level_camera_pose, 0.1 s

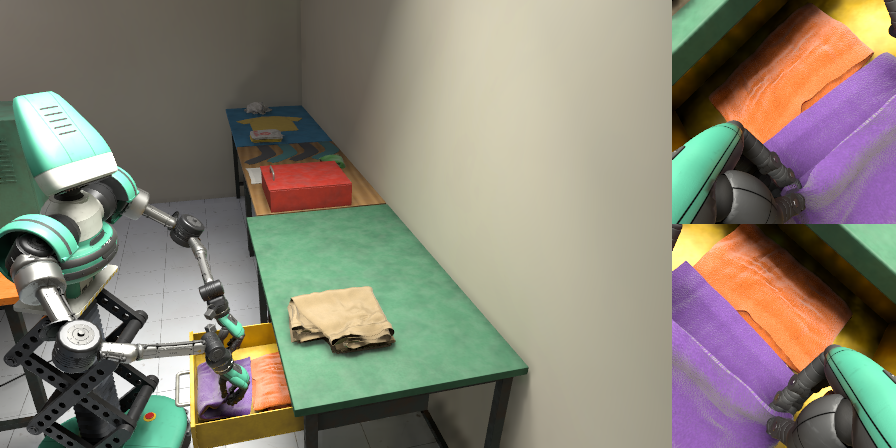R -304 1116 1170, -36 93 -2, 86 34 38, 0, tips 16 38 124, 21 52 126, 6 52 126, -13 47 122, -28 49 109. L -345 1118 1354, -33 93 -14, -94 -34 -2, 0, tips 19 -36 124, 22 -50 126, 3 -46 125, -12 -46 122, -28 -49 109. Base. Camera 1841, 0 43 90, 100 -1 0
R424779542464593498586534538000t500500500i500500500m500500500r500500500l500500500 L414780588467593486406466498000t500500500i500500500m500500500r500500500l500500500 B500500500

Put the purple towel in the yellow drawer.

R425780543463593498586535538000t504536481i498478489m499488494 L415780589466593486406466499000t500467484i497521490m502508495
